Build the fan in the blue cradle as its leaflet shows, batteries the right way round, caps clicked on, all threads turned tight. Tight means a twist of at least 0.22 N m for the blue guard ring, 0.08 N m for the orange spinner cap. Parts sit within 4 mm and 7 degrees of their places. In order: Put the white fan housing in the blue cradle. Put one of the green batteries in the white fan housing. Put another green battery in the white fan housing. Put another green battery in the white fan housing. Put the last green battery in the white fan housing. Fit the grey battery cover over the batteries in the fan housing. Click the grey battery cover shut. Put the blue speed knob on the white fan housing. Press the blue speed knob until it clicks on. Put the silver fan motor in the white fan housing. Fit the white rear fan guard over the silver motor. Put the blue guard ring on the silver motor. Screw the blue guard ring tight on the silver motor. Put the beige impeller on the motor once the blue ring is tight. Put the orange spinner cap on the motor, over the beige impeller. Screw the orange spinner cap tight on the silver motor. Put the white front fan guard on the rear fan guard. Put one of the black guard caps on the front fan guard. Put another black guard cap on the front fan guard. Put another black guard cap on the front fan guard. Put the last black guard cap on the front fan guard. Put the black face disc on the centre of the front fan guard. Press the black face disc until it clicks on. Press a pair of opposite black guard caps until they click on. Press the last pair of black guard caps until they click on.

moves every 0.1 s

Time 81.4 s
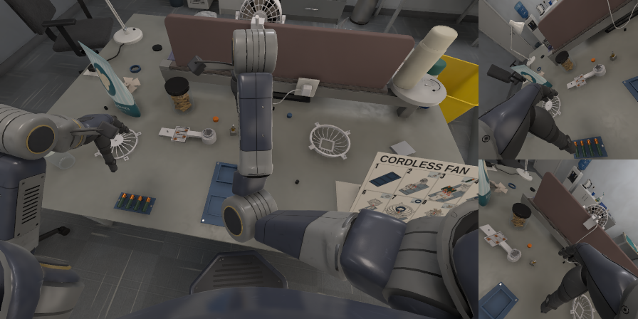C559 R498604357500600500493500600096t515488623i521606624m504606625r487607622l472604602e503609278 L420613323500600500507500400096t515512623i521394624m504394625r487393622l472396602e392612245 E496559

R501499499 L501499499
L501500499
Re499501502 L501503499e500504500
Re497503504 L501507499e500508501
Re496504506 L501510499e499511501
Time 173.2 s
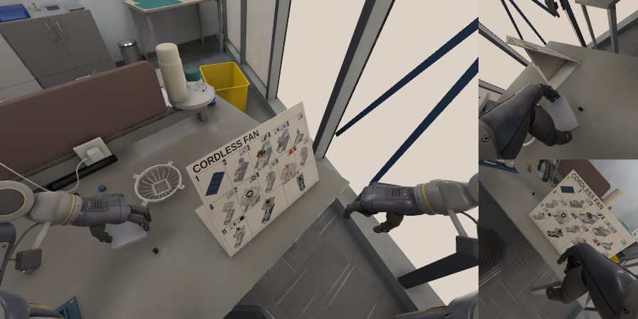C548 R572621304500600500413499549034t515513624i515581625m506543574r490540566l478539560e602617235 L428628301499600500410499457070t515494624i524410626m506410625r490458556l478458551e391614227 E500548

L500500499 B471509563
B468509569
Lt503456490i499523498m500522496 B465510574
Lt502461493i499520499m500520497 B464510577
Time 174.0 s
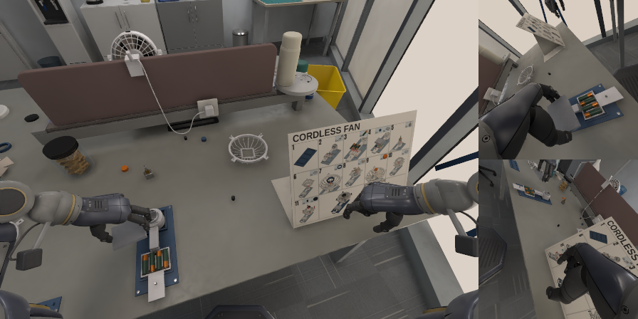C548 R573621305500600500413500549034t515513624i515581625m506543574r490540566l478539560e601617236 L428629301500600500410500457070t515495624i524410625m506410625r490458556l478458551e391614222 E500548

R501500499500500500500 B469509566
Lt502466495i499517500m500516498 B472508560
R501500500 L501499500t503454489i499523498m500522496 B476507552
Lt503451488i499525498m500524495 B481506542
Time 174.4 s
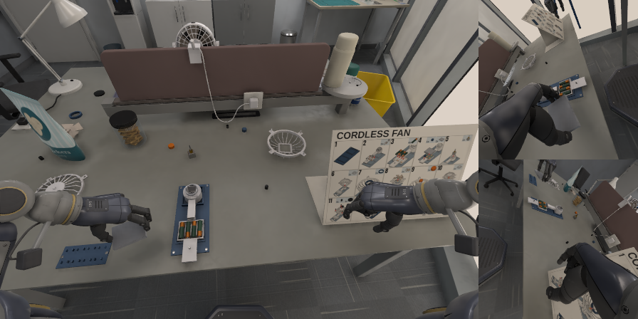C548 R573621305500600500413500549034t515513624i515581625m506543574r490540566l478539560e602617236 L428629301500600500410500457070t515495624i524410625m506410625r490458556l478458551e391614225 E500548

B485505532
Li498526498m499525495 B490503522
Lt504454489i498524498m499523496 B495502511
Lt504459492i498521499m499521497
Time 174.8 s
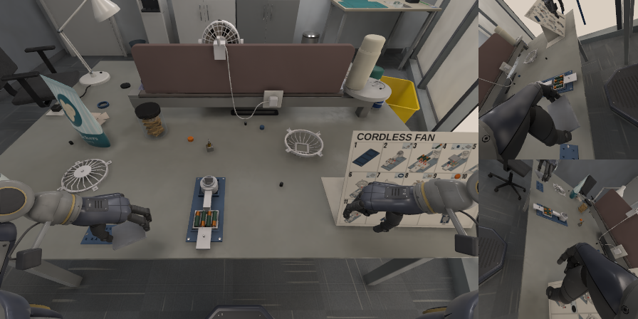C548 R573621305500600500413500549034t515513624i515581625m506543574r490540566l478539560e602617236 L428629302500600500410500457070t515494625i525410625m507410625r490458556l478458551e392614228 E500548

Lt503465494i498518499m499518497
Lt503469496i498516500m499516498
Lt502472497i499514500m499514499
Lt502473497m500513498
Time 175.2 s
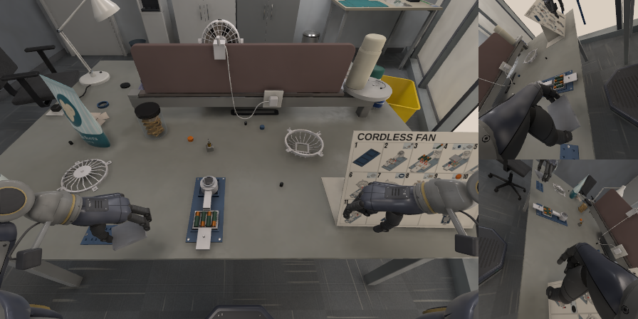C548 R573621305500600500413500549034t515513624i515581625m506543574r490540566l478539560e602617235 L428629301500600500410500457070t516495625i524410625m506410625r490458556l478458551e391613227 E500548

hold
Lt502461493i499520499m500519497
Lt503452488i498525498m499524495
Lt503451488i498526498
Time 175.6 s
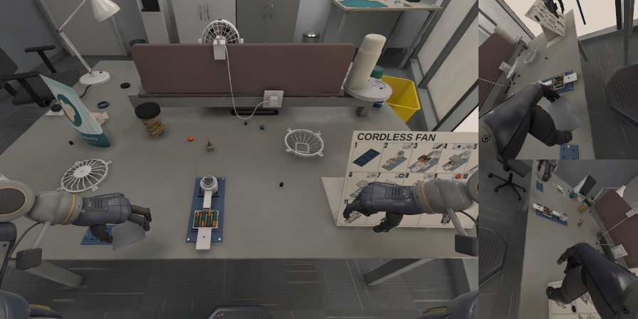C548 R573621305500600500413500549034t515513624i515581625m506543574r490540566l478539560e602617235 L428629301500600500410500457070t516494624i524410625m506410625r490458556l478458551e391614228 E500548

Lm499525495
L514502505500504500500t503453489m500524496
L532505515500509500500t503456490i499523498m500522496
L543507521500513500500t502462493i499520499m500519497
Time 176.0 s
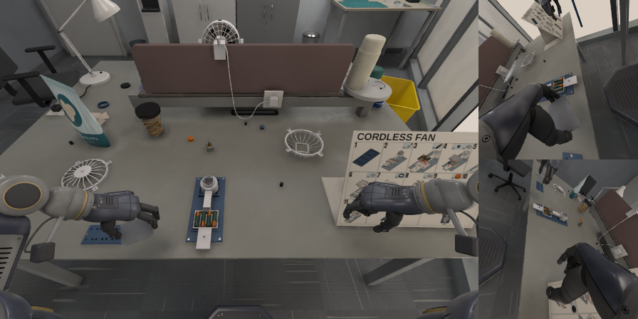C548 R573621305500600500413500549034t515513624i515581625m506543574r490540566l478539560e602617236 L435630305500600500407500463070t516494625i524410625m506410625r490458556l478458551e391614234 E500548

L545509521501513499500t501467495i499517499m500516498
L543513520501513499500t501471497i499515500m500514499
L542515519501512500500t500474497i499514500m500513499e504499541
L542517519501512500500t500475498i499513500m500512499e507498541
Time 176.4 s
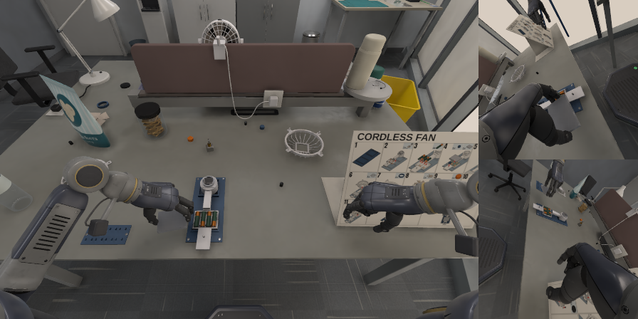C548 R572621305500600500413500549034t515513624i515581625m506543574r490540566l478539560e602617235 L454635314500600500402500483070t515495624i524410625m506410625r490458556l478458551e391614252 E500548

L542518519501512499500t501470496i499515500m500515498e512499540
L536518517501511499500t503459492i499521499m500520497
L528516513501508499500t504451488i498525498m499524495
L516514508501505499500i498526498m499525495
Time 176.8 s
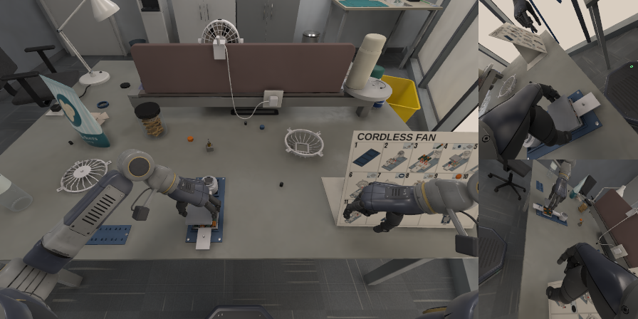C548 R572621304500600500413500549034t515513624i515581625m506543574r490540566l478539560e602617235 L469643321500600500400500499070t515494624i524410625m506410625r490458556l478458551e396613267 E500548

L506512502
L500508500t504454489i499525498m500523496
Lt503459492i499522499m500521497
Lt502465494i499519499m500518497
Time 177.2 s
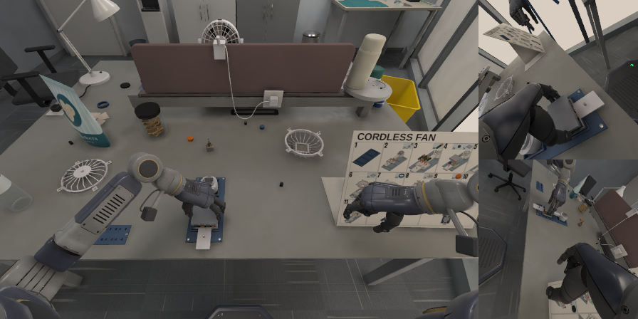C548 R572621304500600500413500549034t515513624i515581625m506543574r490540566l478539560e602617235 L471647322501600501400501500070t515494624i524410625m506410625r490458556l478458551e398615268 E500548

L500499499t502472497i499515500m500515498r499499500
Lt501477498i499512500m500512499
Lt501479498i499511500m499511499
Lt501477498i499512500
Lt502466495i499517500m499517498
Lt504451488i498525498m500524495
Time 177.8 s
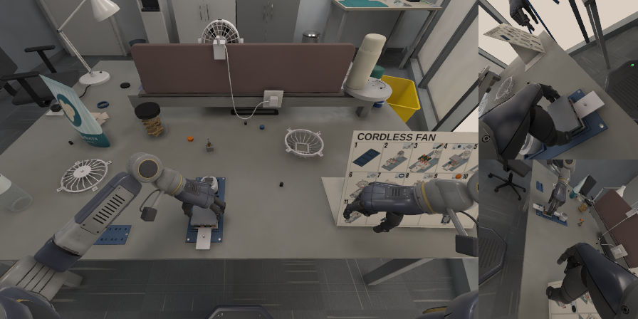C548 R572621304500600500413500549034t515513624i515581625m506543574r490540566l478539560e602617235 L471647322501600501400501500070t515495624i524410625m506410625r489457556l478458551e398615268 E500548

L500503499t504450488i498526498m500525495
L500507498501499501500t504451488
L500508498t504453489i498525498m500524496
L500506499t503457491i499523498m500521496
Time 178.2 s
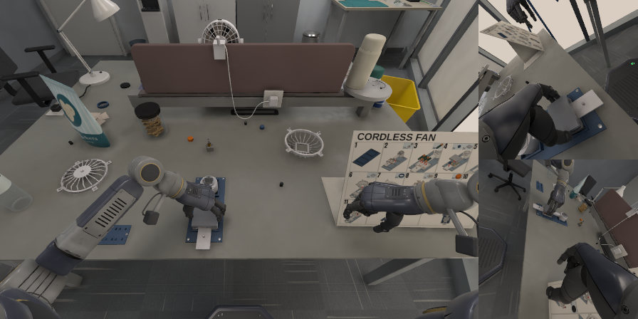C548 R572621305500600500413500549034t515513624i515581625m506543574r490540566l478539560e602617235 L471649322500600501400500500070t515494624i524410625m506410625r489457556l478458551e398616267 E500548

L499505500t503463494i499519499m500518497
L499504500t502469496i499516500m499515498
L501503499t502473497i499514500m499513498
L502502499t502476498i499512500m499512499
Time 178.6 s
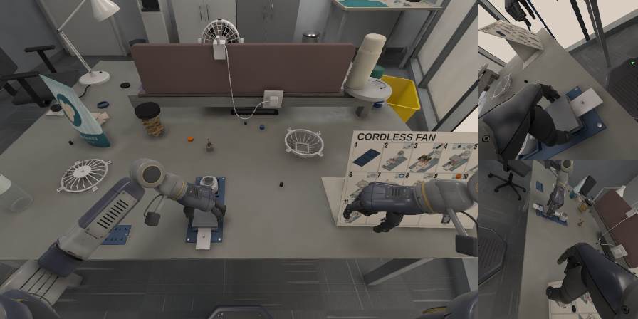C548 R572621304500600500413500549034t515513624i515581625m506543574r490540566l478539560e602617235 L471651322500600501400500499070t515495624i524410625m506410625r489457556l478458551e399616266 E500548

hold
L499500500t502470497i499515500m500514499
L498500500t502459493i499520499m500519497
L497500499t503451488i498525498m500523495
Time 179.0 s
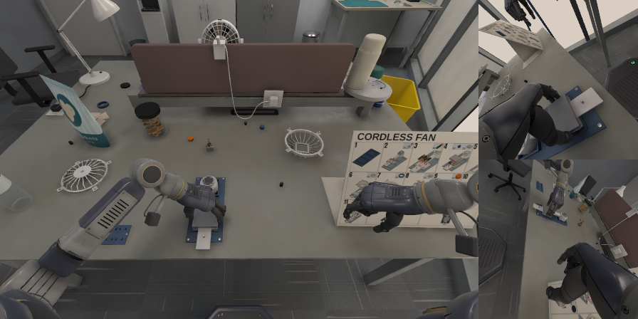C548 R572621305500600500413500549034t515513624i515581625m506543574r490540566l478539560e602617235 L471651322500600501400500500070t516495624i524410625m506410625r489457556l478458551e399617266 E500548

L498500497t503451488m500524495
L500500497
L501500498t503453489m500523496
L502500500t503457491i499522498m499521496
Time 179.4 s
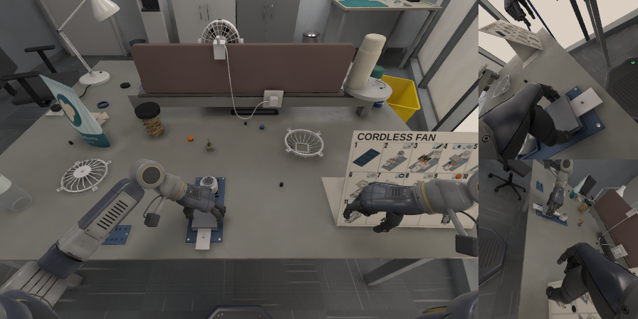C548 R572621305500600500413500549034t515513624i515581625m506543574r490540566l478539560e602617235 L471651322500600501400500499070t515495624i524410625m506410625r489457556l478458551e399617265 E500548

Lt502464494i499519499m499518497
L499500500t502469496i499516500m500515498
Lt501474497i499513500m500512499
Lt501477498i499511500m500511499
Li499512500
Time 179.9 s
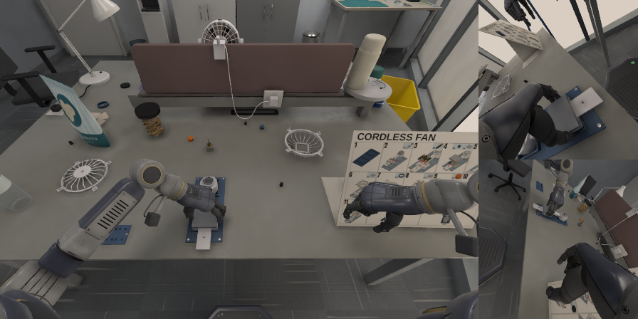C548 R572621305500600500413500549034t515513624i515581625m506543574r490540566l478539560e602617235 L471651322500600501400500500071t515495624i524410625m506410625r489457556l478458551e399617266 E500548

Lt501472497i499514500m500514498
Lt502469496i499516500m500515498
Lt501486500i500507501m500507500
L500499499t500501500i500499500m500499500
Lt500502500i500498500m500498500
Lt500503500i500497500m500497500
Lt500503500i500496500m500496500
Lt500507500i500494500m500494500r500501502l500501501
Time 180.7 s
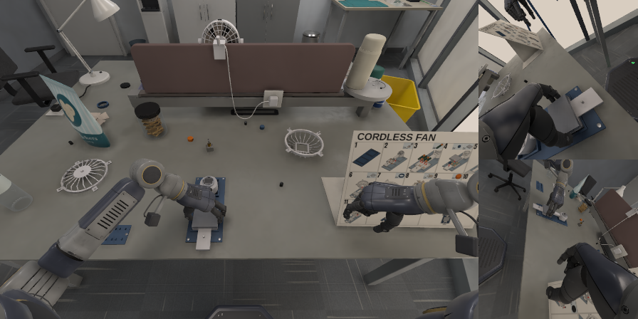C548 R572621305500600500413500549034t515513624i515581625m506543574r490540566l478539560e602617235 L471651322500600501400500499077t515498624i524407626m506407625r489457556l478458551e399617266 E500548

Lt500505500i500498500m500497500r500502506l501502505
Lt500502500r500501504l501502504
L500497499499500500500m500501500r500501506l501502506
L500495500r500501505
